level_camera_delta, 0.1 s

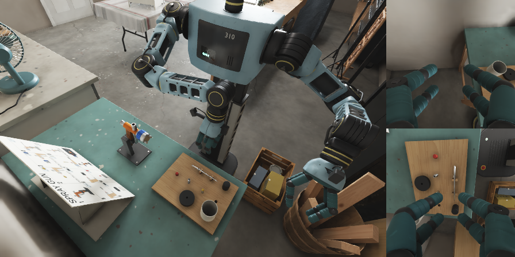R 75 540 390, -8 99 -10, 57 13 81, 22, tips 19 -19 131, 19 19 131, -19 19 131, -19 -19 131. L 294 468 152, -44 71 -55, -78 0 63, 39, tips 19 28 131, 19 -27 131, -19 -27 131, -19 27 131. Base. Camera 1559, 3 75 66, 100 -4 0

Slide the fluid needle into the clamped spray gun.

R499509500500500500499t500500500i500500500m500500500r500500500 L500500500500500500499i500500500m500500500r500500500 B500500500
